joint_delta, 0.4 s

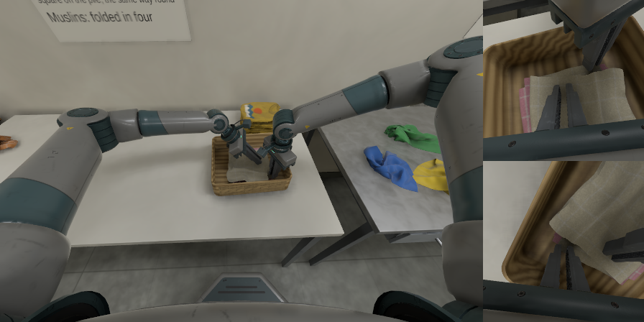R joints 105 27 -125 114 -92 60 -35, 547 -133 21, 5 -2 -100, 88 48 4, 10. L joints 82 24 -98 94 97 -44 -28, 613 -73 33, 1 -61 -79, -100 1 -2, 11. Torso joints 653. Base. Head 0 49. Camera 134 0 576, 66 0 -75, 0 -100 0

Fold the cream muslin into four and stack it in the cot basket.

R498499499499500500500500 L495504497511490505508500 B500500500 E500499
